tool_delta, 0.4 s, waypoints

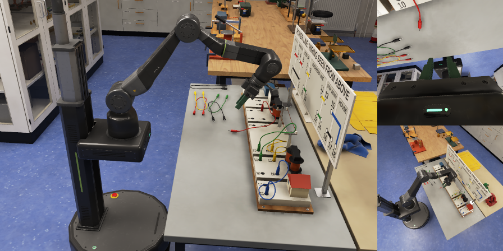R 233 669 1404, -50 86 11, -21 0 -98, 30. Base. Camera 854, 1 49 87, 100 -2 0

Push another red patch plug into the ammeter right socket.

R500503500500500500500 B500518501
